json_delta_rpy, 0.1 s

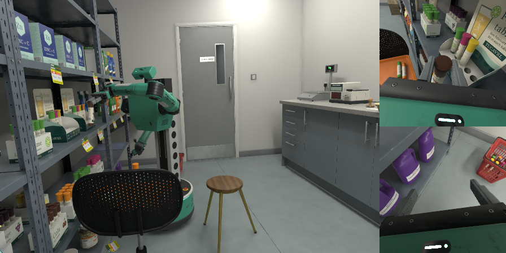R -68 -346 533, -43 -70 -57, -90 32 29, 110. L 643 68 1098, 92 19 -34, 20 -98 -1, 33. Base. Camera 1530 1391 1170, -81 -56 -17, -56 83 -5

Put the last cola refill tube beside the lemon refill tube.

{"left": {"position": {"x": 7.6, "y": -8.0, "z": 0.5}, "grip": 0.26}}
